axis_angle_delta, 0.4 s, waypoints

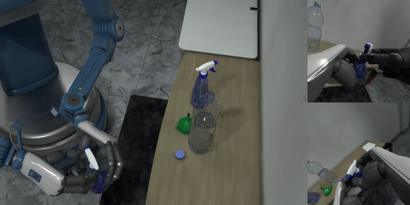R 705 -32 196, 4 89 -46, 99 -8 -7, 41, tips 22 37 175, 34 97 178, 9 100 177, -14 59 84, -30 58 76. L 717 -27 118, 72 -54 -44, -67 -71 -22, 66, tips 21 -22 177, 30 -107 178, 6 -110 178, -17 -105 172, -39 -106 155. Camera 1229 -154 1151, -51 35 -79, 57 82 0

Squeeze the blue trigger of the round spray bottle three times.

right position: -0.6 0.0 0.0; rotation: -0.64 0.02 -0.77 0.1; thumb: 0.0 0.0 0.0; index: 0.0 0.1 0.0; middle: 0.0 0.1 0.0; ring: 0.0 0.0 0.0; little: 0.0 0.0 0.1
left position: -0.1 0.0 0.1; rotation: 0.07 -0.88 -0.47 0.1; gripper: 5.0; thumb: 0.2 -4.1 -0.9; index: -0.1 2.1 -0.4; middle: 0.1 1.4 -0.4; ring: 0.1 0.5 -0.1; little: 0.0 -0.1 0.0
